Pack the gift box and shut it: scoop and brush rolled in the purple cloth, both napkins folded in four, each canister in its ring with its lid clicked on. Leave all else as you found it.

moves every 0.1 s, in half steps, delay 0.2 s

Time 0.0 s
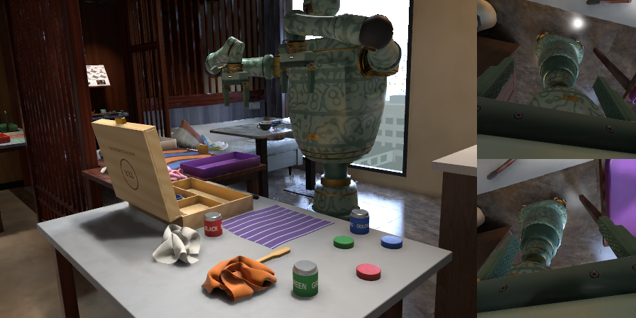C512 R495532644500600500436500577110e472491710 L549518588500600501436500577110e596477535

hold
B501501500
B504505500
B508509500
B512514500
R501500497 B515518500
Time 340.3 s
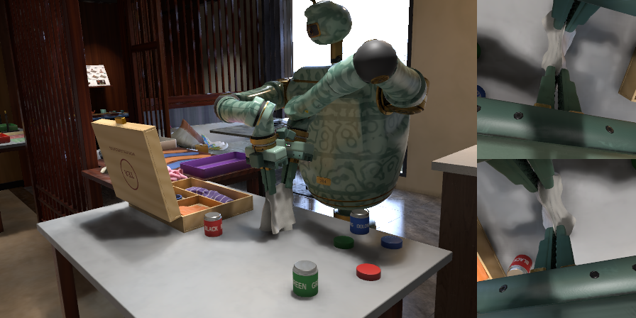C512 R518580509509599509568501426003e490526572 L530579521477595480433499574006e576497475

R479458508502502504500 L482458508502502504500
R477460508504502505500 L476460509502502504500
R471466514504502505500 L468468513503502505500
R464474517503500507500 L463476515503502507500
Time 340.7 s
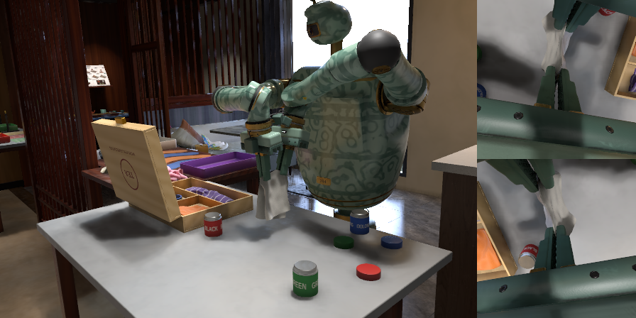C512 R514571510507599510566503425003e489519573 L527570522474595481434497575006e578492476

R457482518503500507500 L460484519503502507500
R457486520505502506500 L458488519503500507500
R457488520505502506500 L457490520504500509500
R458490519503500507500 L457490520504502509500
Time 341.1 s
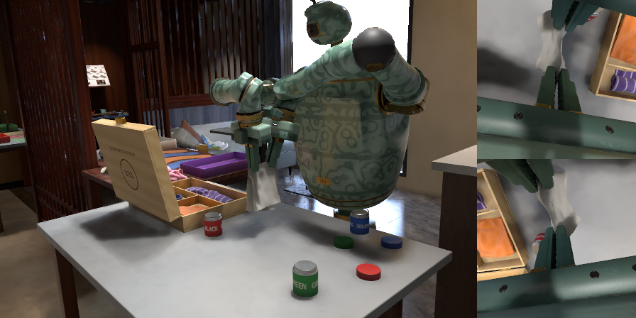C512 R506566513503599513566508425003e487513576 L519565525470594483435492575006e576490478

R466490516503500507500 L466492516505502506500
R476492511 L476494511
R489496505502500504500 L487496506
R496498502501500502500
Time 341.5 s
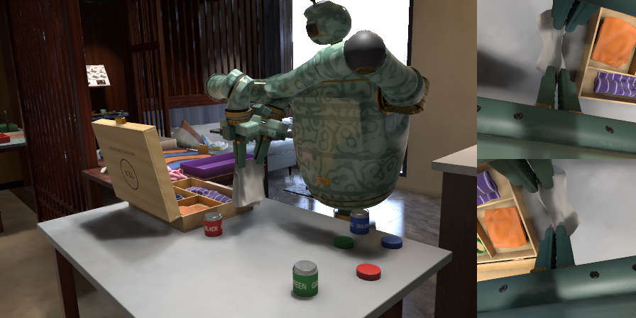C512 R497563517498599516565513425003e484510579 L510563528466593487436487575006e572492481

L503500501499500503500
L503500501
hold
hold
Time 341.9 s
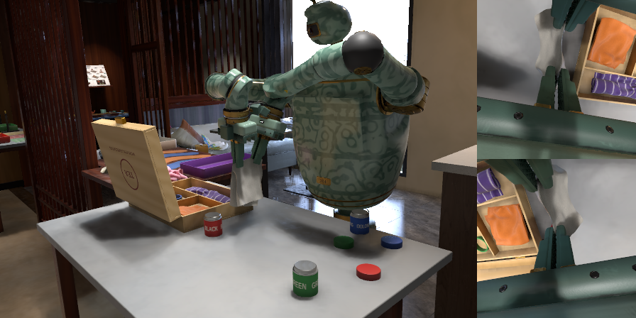C512 R496563517497599516565514425003e484509579 L509563529465593487436486575006e571492482

hold
hold
hold
hold
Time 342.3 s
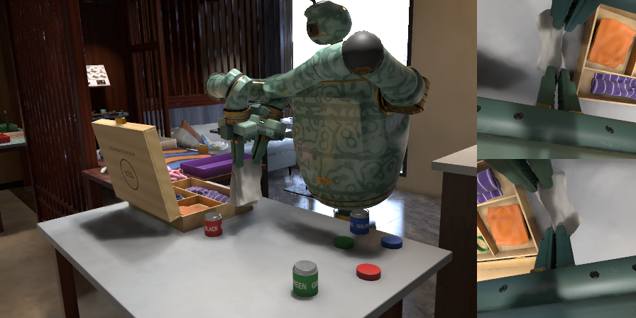C512 R496563517497599516564514425003e484509579 L509563529464592487436486575006e571492482

hold
hold
hold
hold
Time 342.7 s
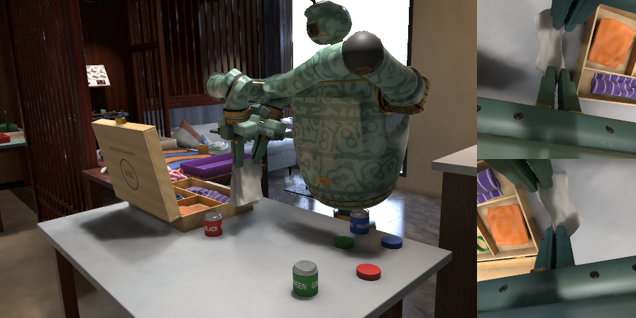C512 R496563517497599516564514425003e484509579 L509563529464592486436486575006e571492482

hold
hold
hold
hold
R490498507501500502500e496506502 L490498507501500502500
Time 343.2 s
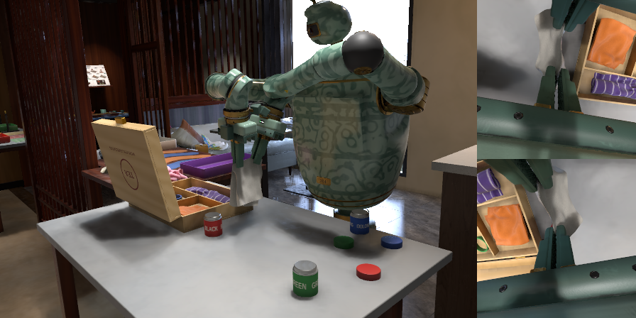C512 R496563517497599516564514425003e484509579 L509563529464592486436486575006e571492482

R477498513503500505500 L477498513503500505500
R463498520504502509500 L463498520506502508500
R454496524505502511500 L455498526507502510500
R450494526505500511500 L453498527505500511500
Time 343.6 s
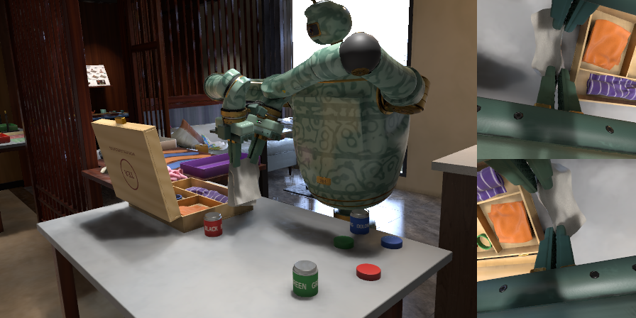C512 R493563519495598518564517425003e483510580 L506563530462592488436484575006e570492482

R449496528505500511500 L451498527506500513500
R451496527506500513500 L451498527506500513500
R451496527506500513500 L452498529506502513500
R452498529507500510500 L453498531506502513500
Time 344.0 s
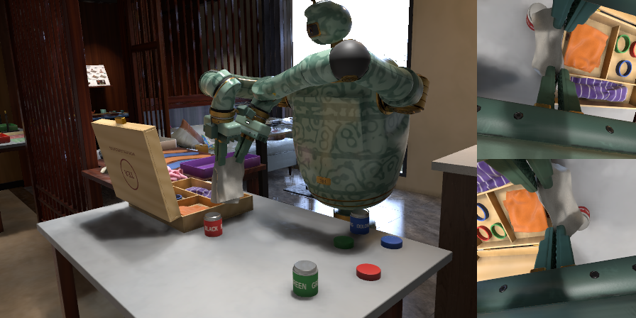C512 R483563524488597521562524425003e481507584 L497563535456589492438476574006e565496486

R453498531507500510500 L454500533508500512500
R455500532507500510500 L454500535507500510500
R457502531507500510500 L456502534507500510500
R455500532507500510500 L454502535508500512500
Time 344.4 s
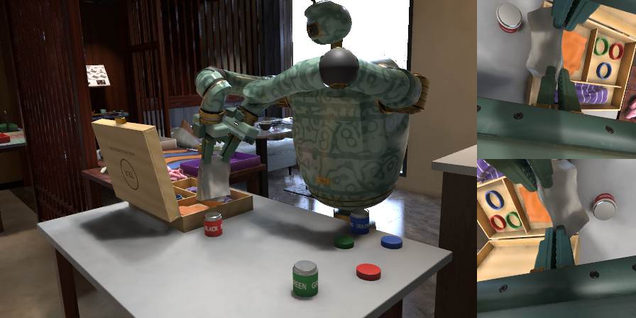C512 R473562530481595526560532427003e479504588 L486563541448586496440468573006e560499490

R455500532507498510500 L455504536509498509500e476534524
R457504536509498509500 L458504537509500509500e477530526
R460506537509500509500 L461506538507500510500e480526527
R461506536509500509500 L461508540507500510500
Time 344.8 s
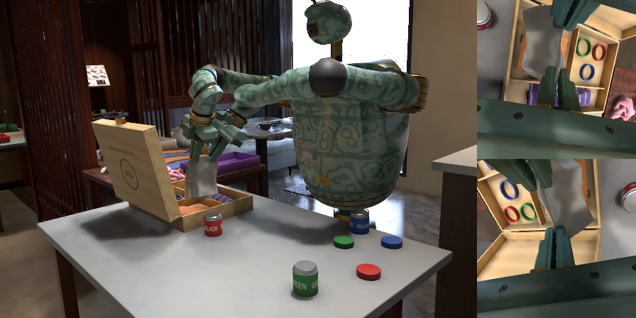C512 R463563537474592530558540429003e477503592 L476564548443582500442460571006e554505496

R464508537507498510500 L462508542509500509500
R465510538506498508500 L465510543509500509500
R463510539508500507500 L465510543507500510500
R464512541509500509500 L468512544509500509500
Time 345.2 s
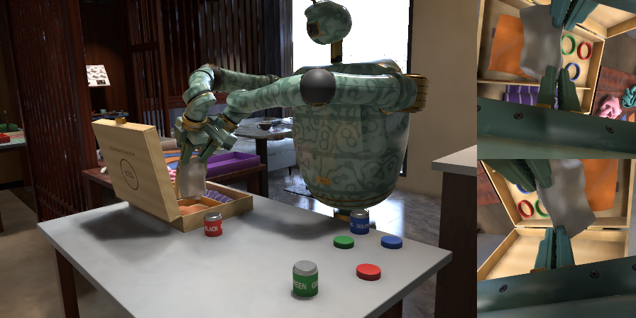C512 R454565546467587536555549432003e475502596 L466566557437578505445451567006e550510502

R466512540510500511500 L468512544511500510500
R468512539511500510500 L468512546512500512500
R468514539514500511500 L468512546512500512500
R466516540515500513500 L468514546515502513500
